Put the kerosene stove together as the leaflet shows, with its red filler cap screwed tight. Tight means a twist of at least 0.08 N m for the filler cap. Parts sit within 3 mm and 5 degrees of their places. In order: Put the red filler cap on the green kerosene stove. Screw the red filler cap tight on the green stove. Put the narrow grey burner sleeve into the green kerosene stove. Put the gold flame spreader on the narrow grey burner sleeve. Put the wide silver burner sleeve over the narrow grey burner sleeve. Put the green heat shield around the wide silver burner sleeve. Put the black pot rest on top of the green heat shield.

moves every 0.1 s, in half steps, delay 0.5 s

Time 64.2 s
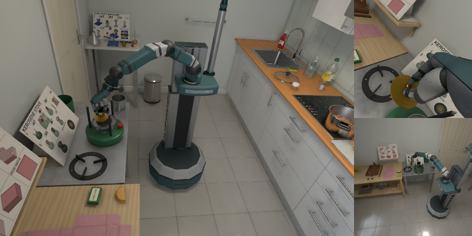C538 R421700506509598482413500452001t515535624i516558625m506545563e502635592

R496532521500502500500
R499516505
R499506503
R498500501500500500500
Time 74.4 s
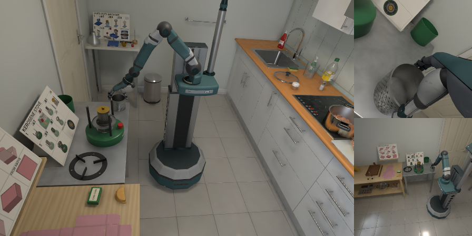C538 R422749614500600500401500483096t515493624i524606623m506608625e496622630

hold
R500496500t502529503i498481503
R500486500
R500468500
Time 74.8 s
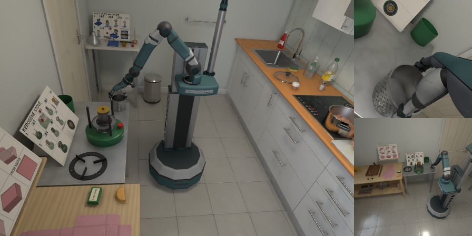C538 R422749614500600500401500483096t514490624i524604624m506604626e496622630

R501448502
R501434502
R500430500
R500442500
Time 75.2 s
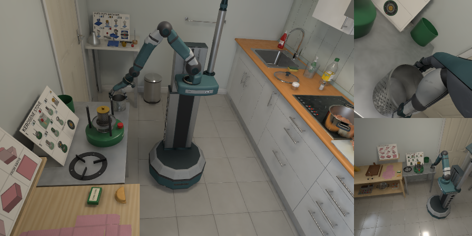C538 R422748614500600500401500483096t514492624i525604624m506604626e496622630

R500460500
R500478500
hold
hold
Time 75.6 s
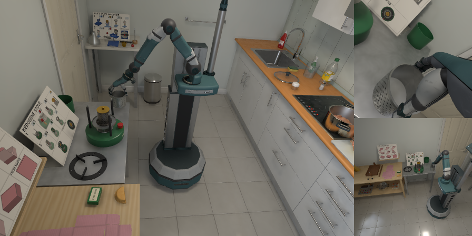C538 R422738614500600500401500483096t514492624i524604624m506604626e503616632

Rt503529503
hold
R500492496
R501480490500498500500
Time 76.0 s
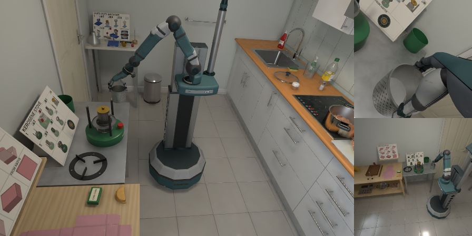C538 R422729614500600500401500483096t514492624i524604624m506604626e509612633

R503458477500494500500
R504432463500492500500
R506410450500490500500
R509396439500488500500
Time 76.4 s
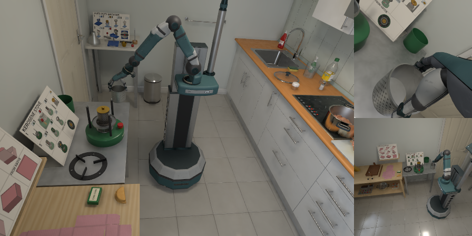C538 R422729614500600500401500483096t515492624i524604624m506603626e509612633

R506392427500486500500
R501396418500484500500
R495408406500482500500
R487426392500480500500
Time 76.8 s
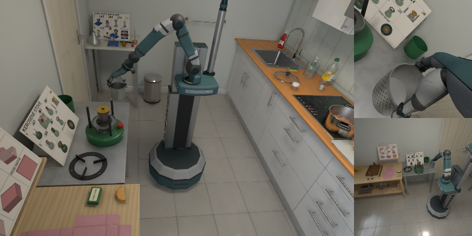C538 R422717608500600500402500479096t516492624i524604624m506603626e515609632

R480446380500480500500t500529503
R476466373500480500500
R475484369500480500500
R477498368500480500500
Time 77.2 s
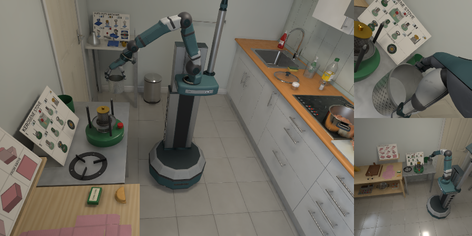C538 R423695593500600500405500468096t516492624i524604624m506603626e525605631

R483508374500482500500
R490516386498486501500
R494520413498490501500
R498524448498494501500
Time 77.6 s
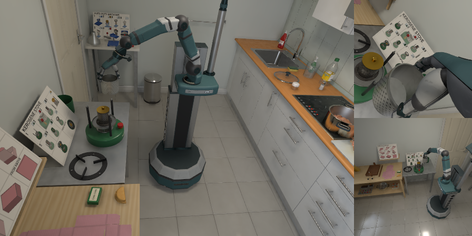C538 R419684567500600501412501453096t515492624i524604624m506603626e520608624

R500518477498496501500
R502508492
R501502497498500501500
hold
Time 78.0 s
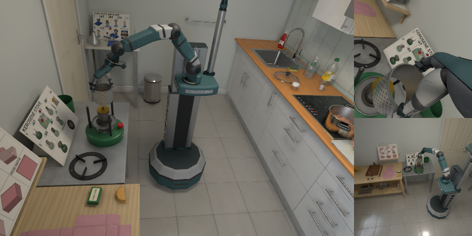C538 R415687540501600502419502442096t515492624i524604624m506603626e508619609

hold
R501510502
R501526502
R498552501
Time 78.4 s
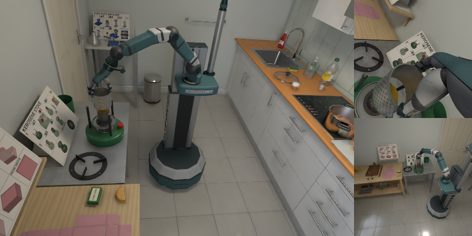C538 R415689537500600501420501441096t515492624i524604624m506603626e507621607

R498572501
R500584500
R500582500
R501568502
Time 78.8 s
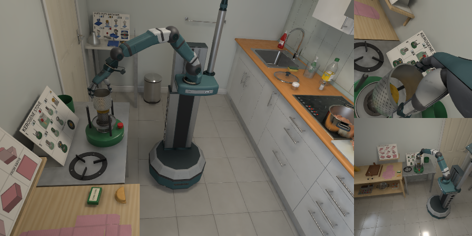C538 R415691537500600501419501441096t515492624i524604624m506603626e507621607

R501552502
R503536501
R500524500
R500518500
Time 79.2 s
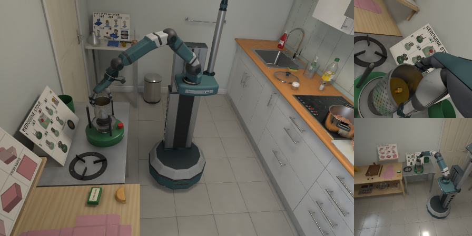C538 R415707537500600501419501441096t515492624i524604624m506603626e504624605

R500516500
hold
hold
R500502500
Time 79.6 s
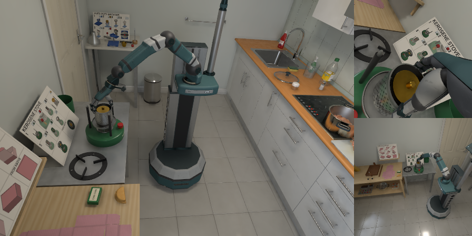C538 R415718537500600501419501441096t515492624i524604624m506603626e501628603

hold
Rt498504501i501507498m500508499
Rt496491496i502509496m500513497
Rt496492497i502509496
Rt498491496i502507496m501512496
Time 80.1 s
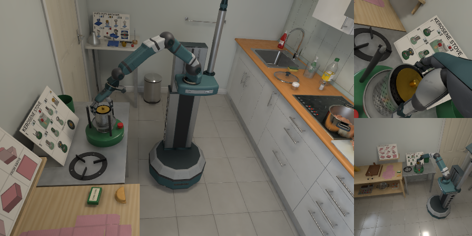C538 R415720537500600501419501441096t515492624i524604624m506603626e500628603

Rt500497499i500511495m500506499
Rt501500500i498504498m499503500
Rt501502501i497500500m498501501
Rt501503501i497499501
Rt501503501i498498501m499500500
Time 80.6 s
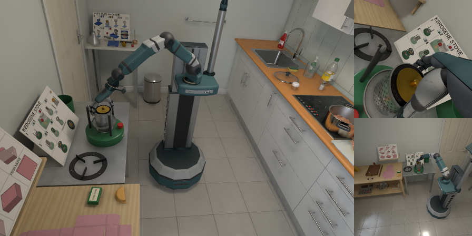C538 R415720537500600501419501441096t511485622i526613620m506615623e500629603

Ri499499501
Rt500502501i499500500
Ri499500500
Ri500501499
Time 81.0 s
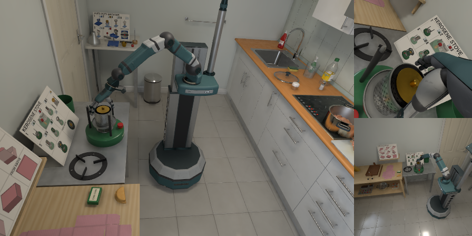C538 R415720537500600501419501441096t512484621i524618618m505620623e500629603

R500498500t500499500i500501500
R501488502i500500501
R504472502i500500501
R505450504i500501499
R506436503t500499500
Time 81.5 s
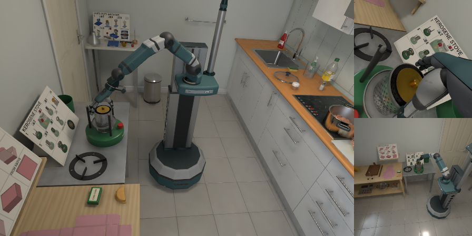C538 R415720537500600501419501441096t512487622i522617619m504620623e500629603

R504444502
R503462501i500504498
R501482502
hold
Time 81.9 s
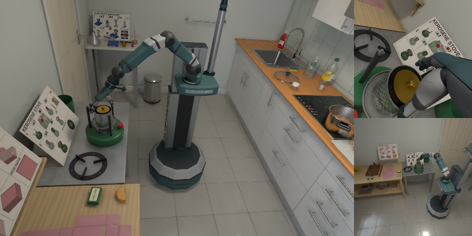C538 R415716537500600501419501441096t512487622i522618619m504620623e501627604

R500500500
hold
R500498500
R500490500
